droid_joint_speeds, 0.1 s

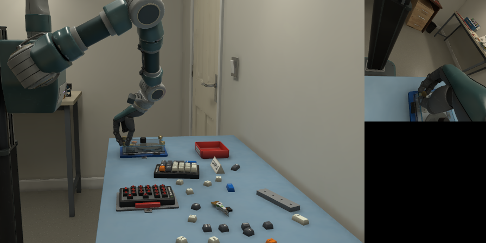R joints 122 5 -140 114 -6 37 67, 306 63 904, 0 0 -100, -82 57 0, 6, tips 15 36 124, 24 55 125, 5 58 125, -10 43 56, -22 42 51. Torso joints 679. Base. Camera 297 -1285 1246, 15 97 -20, 99 -15 1

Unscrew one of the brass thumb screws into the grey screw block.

[-0.41, 0.00, 0.51, -0.38, -1.04, 0.95, -0.03, 1.00, 0.000, 0.000, 0.000, 0.003, 0.016, 0.006, 0.000, 0.000, 0.000, 0.000, 0.000, 0.000, 0.000, 0.000, 0.000, 0.002, 0.000, 0.000, 0.00]
